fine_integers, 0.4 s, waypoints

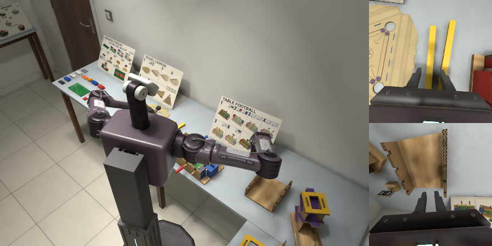R 393 -537 146, 19 -32 -93, 40 89 -22, 20. L 596 195 60, 39 -15 -91, -37 -93 0, 46. Base. Camera -709 -481 1446, 69 26 -68, 33 -94 -2
39314,-53727,14590,5512,28049,-4118,1959,59556,19504,5957,29419,-5674,6457,4621,0,0,0

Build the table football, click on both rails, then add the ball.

38007,-60442,15149,5284,27283,-3989,1959,59478,19559,6016,29414,-5711,6465,4621,-9,-11,2
